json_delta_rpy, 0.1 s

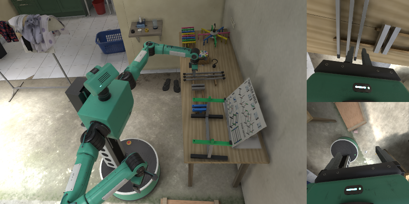R 405 -358 256, 0 0 -100, 0 -100 0, 110. L 473 681 105, 0 0 -100, 26 -96 0, 25. Base. Camera 706 -694 1340, -29 60 -75, 94 31 -11

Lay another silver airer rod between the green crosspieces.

{"left": {"position": {"x": -0.2, "y": -0.5, "z": -6.0}}}
